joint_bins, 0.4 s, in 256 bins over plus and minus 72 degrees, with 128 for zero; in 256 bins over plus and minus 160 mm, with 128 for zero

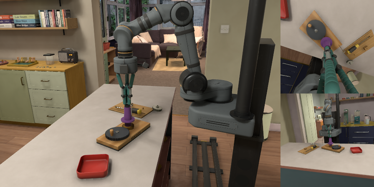R joints -55 29 6 110 -21 75 -78, 412 256 157, 0 1 -100, 99 -13 0, 6. Torso joints 704. Base. Camera -56 1077 520, 42 -85 -33, -90 -43 -2

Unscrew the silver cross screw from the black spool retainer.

138 113 126 131 128 127 49 0 128 128 128 128
